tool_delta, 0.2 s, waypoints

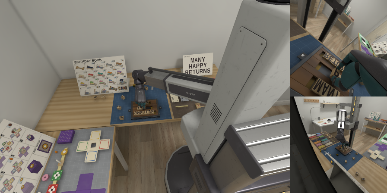R -77 798 670, 0 100 0, 5 0 -100, 7, tips 15 26 122, 16 63 122, 7 32 70, -8 29 65, -17 31 56. Base. Camera 848, -6 72 69, 100 8 0

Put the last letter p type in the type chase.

R500500504500500500493t502519494i503482494m500500500r500500498l500500501 B500500500
